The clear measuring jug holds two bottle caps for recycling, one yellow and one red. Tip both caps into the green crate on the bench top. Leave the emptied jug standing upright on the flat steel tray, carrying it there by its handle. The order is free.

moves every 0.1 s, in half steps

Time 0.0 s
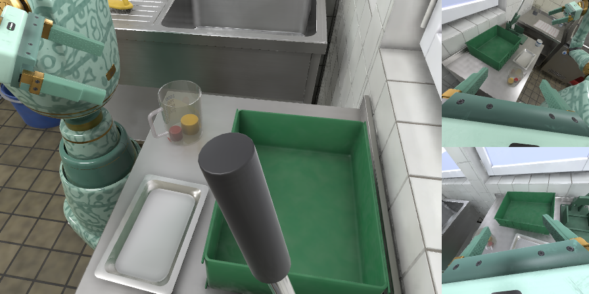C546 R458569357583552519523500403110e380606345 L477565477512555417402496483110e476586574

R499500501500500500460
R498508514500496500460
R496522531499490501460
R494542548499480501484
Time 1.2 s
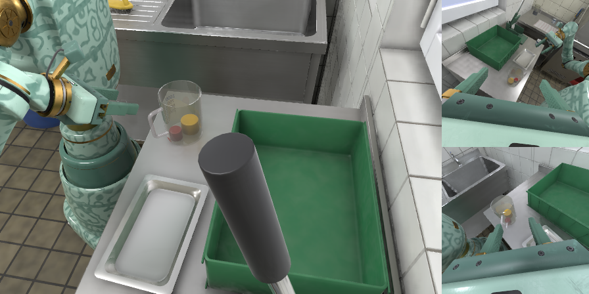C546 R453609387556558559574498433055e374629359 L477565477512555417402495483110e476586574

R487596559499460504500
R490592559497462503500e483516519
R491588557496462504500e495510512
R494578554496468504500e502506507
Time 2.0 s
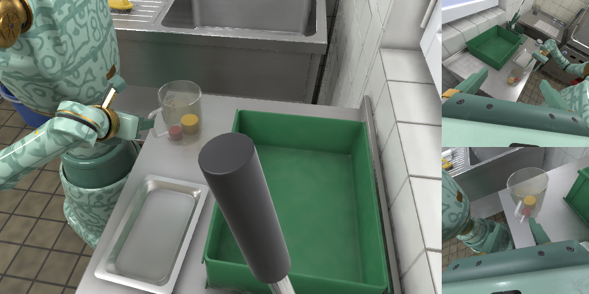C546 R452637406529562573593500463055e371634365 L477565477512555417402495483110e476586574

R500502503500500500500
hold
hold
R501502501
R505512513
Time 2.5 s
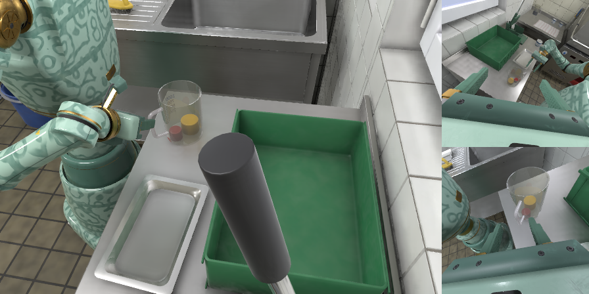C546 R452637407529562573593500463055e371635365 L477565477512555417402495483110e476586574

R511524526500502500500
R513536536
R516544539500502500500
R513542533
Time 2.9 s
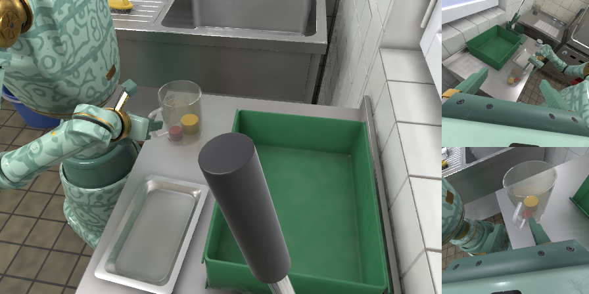C546 R455645414529562573593501462055e372638369 L477565477512555417402495483110e476586574

R510536528
R508528521e498516523
R505520515e498514520
R502510510e498508511
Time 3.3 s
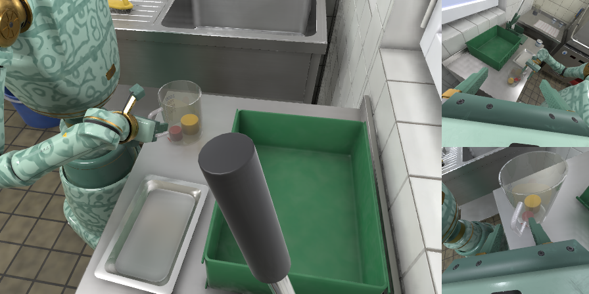C546 R457651418529562573593500462055e372641373 L477565477512555417402496483110e476586574

R500504503e496504502
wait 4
R500500500500500500460
R500500500500500500460
R500498500500500500460
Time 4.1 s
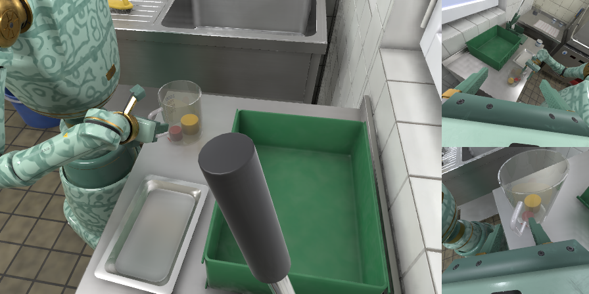C546 R457651418530562573593500462055e372642374 L477565477512555417402495483110e476586574

hold
hold
R499500501500500500460
R499500501500500500481
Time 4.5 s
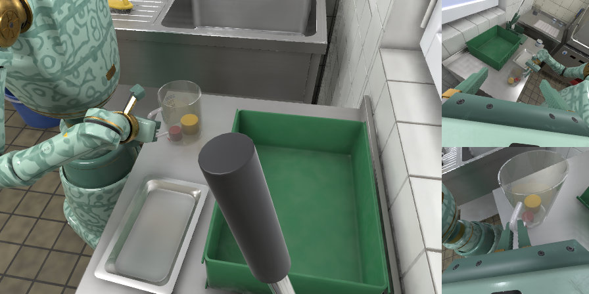C546 R457651418530562573593500462010e372642374 L477565477512555417402495483110e476586574

hold
R499502499500500500500
hold
R499494499
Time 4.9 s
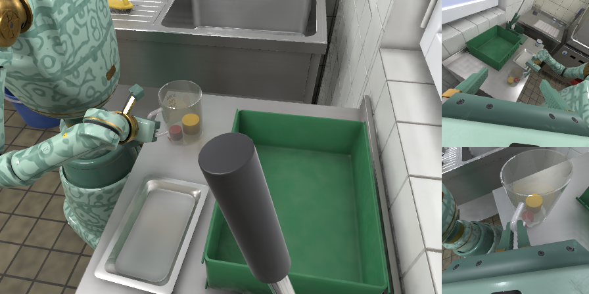C546 R457651418530561573593499462009e372642374 L477565477512555417402495483110e476586574

R500480500
R500458500
R500440500
R499436501
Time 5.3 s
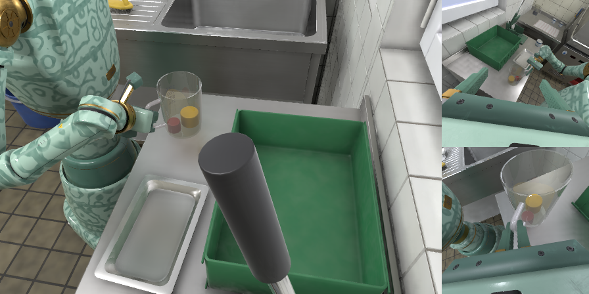C546 R457642418530562572592500462009e375640371 L477565477512555417402495483110e476586574

R499440501e526494489
R500454500
R500472500
R500488500
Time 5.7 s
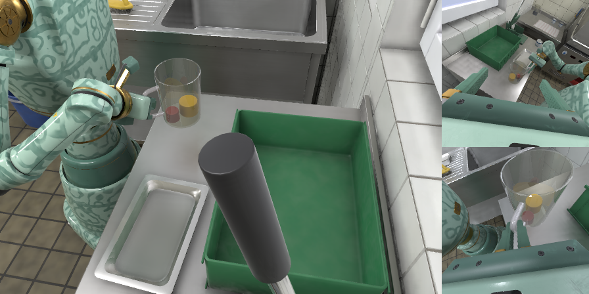C546 R457634418530562573593500462009e379638368 L477565477512555417402495483110e476586574

hold
hold
R504474496503504500500
R512450489507508501500
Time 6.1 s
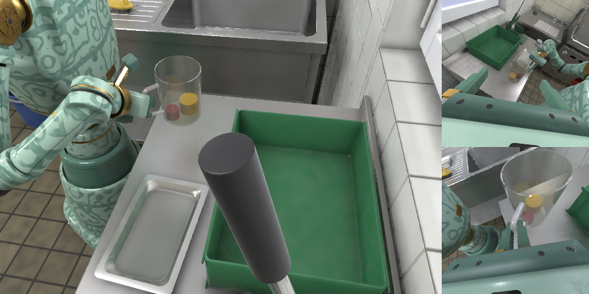C546 R458630417531561573592501460009e380638368 L477565477512555417402495483110e476586574

R525436482516514503500
R534436477524522506500
R537444474526528507500e534516520
R536456476524530509500
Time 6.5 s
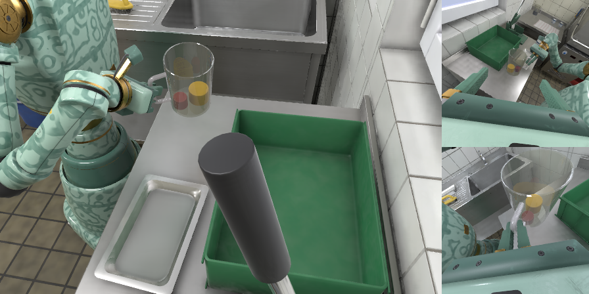C546 R464618412540551576584513447009e388639368 L477565477512555417402495483110e476586574

R536464476525528512500
R537468474525528512500
R538470470525528512500
R538472470523528513500
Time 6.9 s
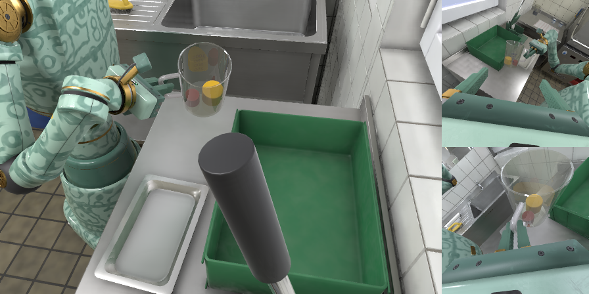C546 R472612406551542575570531435009e393641372 L477565477512555417402495483110e476586574

R540472468522528515500
R542476468521528516500e535502512
R544478464522528517500e537500512
R544480464522526517500
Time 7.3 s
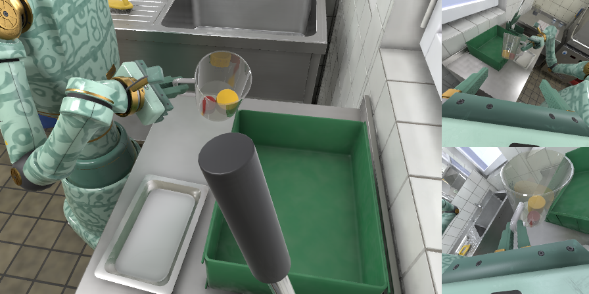C546 R481607399561538570551550429009e400641374 L477565477512555417402495483110e476586574

R545482462522526517500
R545484462521526519500
R545486462522524520500
R545488462522524520500
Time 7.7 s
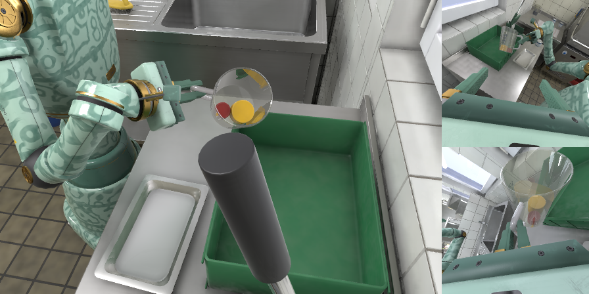C546 R491604391567536565529567432009e407638373 L477565477512555417402496483110e476586574

R545490462522524520500e538486502
R545492462522522523500e538484502
R545492462522522523500
R543494461524522522500
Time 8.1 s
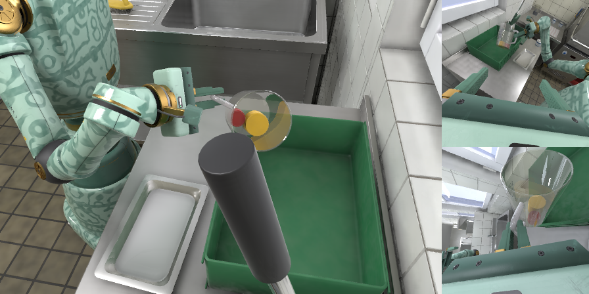C546 R501603383571538560506581442009e415635373 L477565477512555417402495483110e476586574

R541496464524520522500
R539498466524518522500
R539500466525518523500
R538500467527518521500e524476492
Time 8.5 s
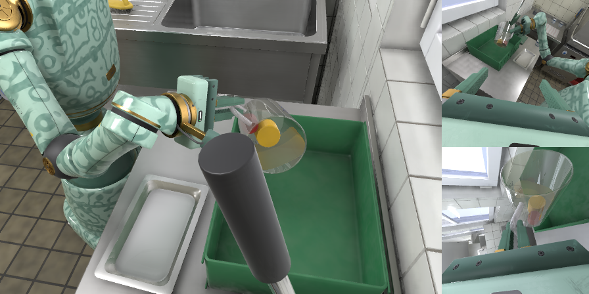C546 R509603376572539558485590459009e421630372 L477565477512555417402495483110e476586574

R537502468527518521500e521476492
R537504468528518520500e522478496
R534504471528518520500e518478495
R533506473528516520500e517480494
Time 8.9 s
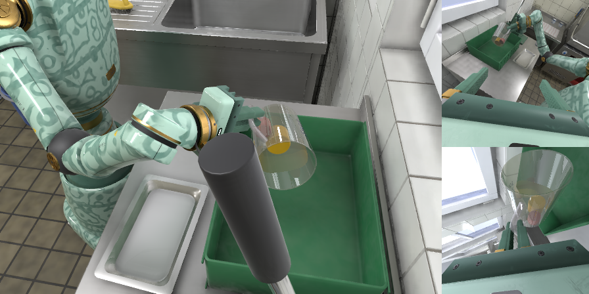C546 R517604369573538557467592480009e426625371 L477565477512555417402495483110e476586574

R530506473529516518500e518482498
R528506475531516517500
R527506479531516517500
R525508482531518517500e510488501
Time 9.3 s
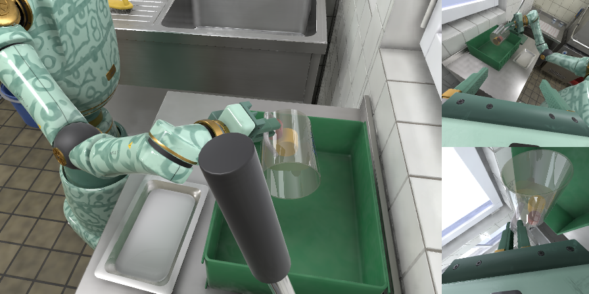C546 R523606364574535557454589506009e430621371 L477565477512555417402495483110e476586574

R523508480530518514500
R520510481532518513500 L497500500
R518510484532518513500
R518510486532518513500
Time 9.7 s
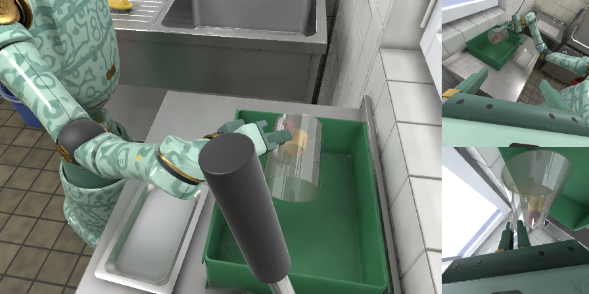C546 R528608361578530555448579532009e432620372 L477565477512555417402495483110e476586574

R515510487532518513500
R514512488532520510500
R512512489530520508500
R509512490527518509500e498516511
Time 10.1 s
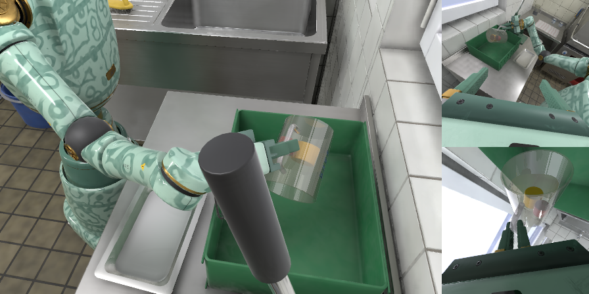C546 R531611358583524550448565555009e434622376 L477565477512555417402495483110e476586574

R508510491524518506500e495516509
R507512493523516505500e497518516
R505512494520514505500
R504512496517514505500
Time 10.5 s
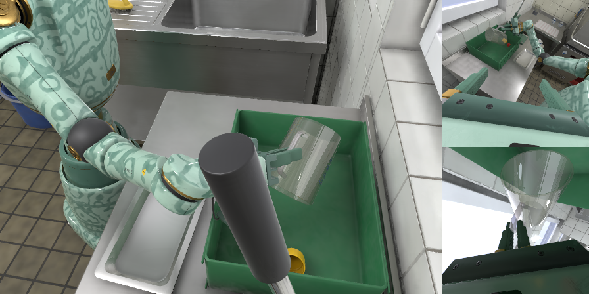C546 R532614356588520544453553570009e433625379 L477565477512555417402495483110e476586574

R503514497514512502500
R501516499510508501500
R499510499506504500500
R499502499503502500500
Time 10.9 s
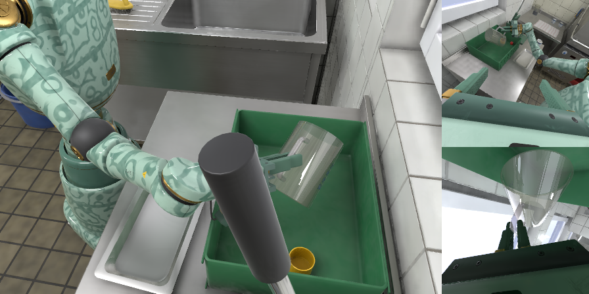C546 R533617356590518540456548576009e433628382 L477565477512555417402495483110e476586574

hold
hold
hold
hold
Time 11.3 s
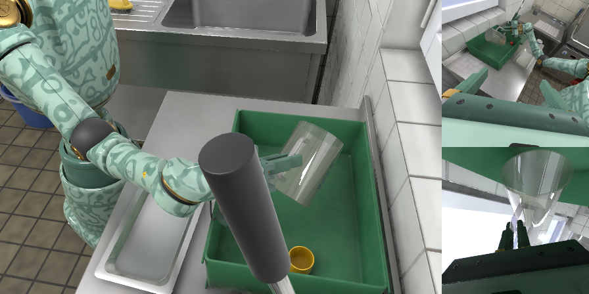C546 R533617356590518540456548576009e433628382 L477565477512555417402495483110e476586574

hold
R499496501
hold
hold
hold
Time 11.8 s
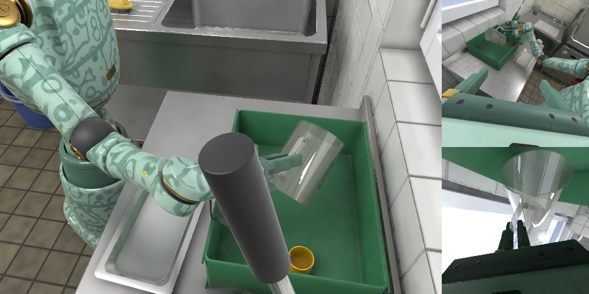C546 R533617356590518540456548576009e433628382 L477565477512555417402495483110e476586574

R499474501499500501500
R496448502496500504500e496486478
R489430503486500512500e491476459
R482428505478500518500e484462443
